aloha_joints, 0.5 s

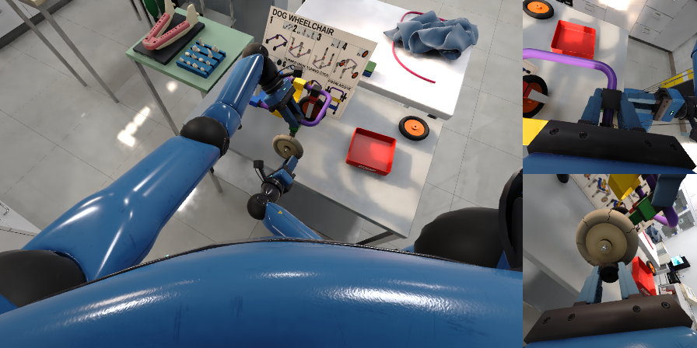R joints -44 -12 100 -68 -79 -153, 451 -138 90, 76 -53 -37, -1 -58 81, 31. L joints -24 54 34 45 -102 87, 549 -162 198, -49 -54 -69, -82 56 14, 30. Torso joints 778. Base. Camera 90 -6 821, 41 -4 -91, -9 -100 0
[-0.420, 0.943, 0.596, 0.781, -1.774, 1.522, 0.32, -0.774, -0.202, 1.743, -1.191, -1.385, -2.675, 0.33, 0.778, 0.000, 0.000, 0.000]

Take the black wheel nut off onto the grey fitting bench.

[-0.421, 0.937, 0.615, 0.776, -1.779, 1.531, 0.00, -0.486, -0.293, 2.027, -0.669, -1.378, -2.223, 0.00, 0.778, 0.000, 0.000, 0.000]
